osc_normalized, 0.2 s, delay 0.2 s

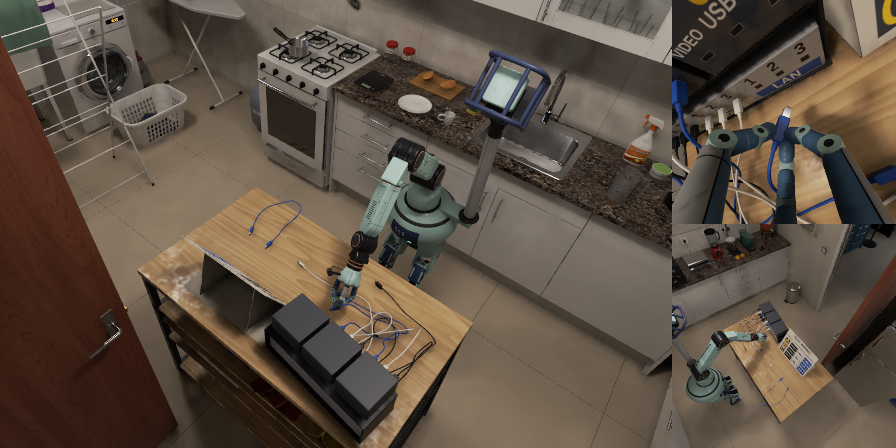R 649 77 101, 64 11 -76, -66 -43 -62, 6, tips 0 -18 146, 6 4 145, -4 6 141. Base. Camera 1480 641 1574, -56 -41 -72, -64 77 6

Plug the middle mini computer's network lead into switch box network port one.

[0.018, 0.027, -0.025, 0.174, -0.110, 0.091, 0.92, 0.000, 0.006, -0.006, 0.001, -0.001, -0.006, 0.001, 0.000, -0.006, 0.000, 0.000, 0.000]
